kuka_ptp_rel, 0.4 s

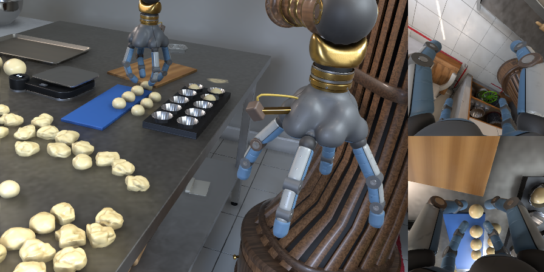R joints 54 43 -92 88 43 -87 -66, 645 -241 49, 0 0 -100, -21 98 0, 61, tips 0 -40 179, 40 0 179, 0 40 179, -41 0 179. L joints -1 49 79 88 -48 -97 55, 533 677 165, 0 0 -100, 71 -71 0, 195, tips 0 110 179, 110 0 179, 0 -110 179, -110 0 179. Torso joints 517. Base. Camera 887 1231 543, -27 -86 -42, -96 26 9

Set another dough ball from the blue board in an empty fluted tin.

R: PTP_REL {A1 -0.46, A2 -0.69, A3 -0.23, A4 -2.08, A5 -0.60, A6 1.71, A7 -0.72}
L: PTP_REL {A1 -0.02, A2 -0.01, A3 0.01, A4 0.05, A5 0.02, A6 -0.02, A7 -0.03}
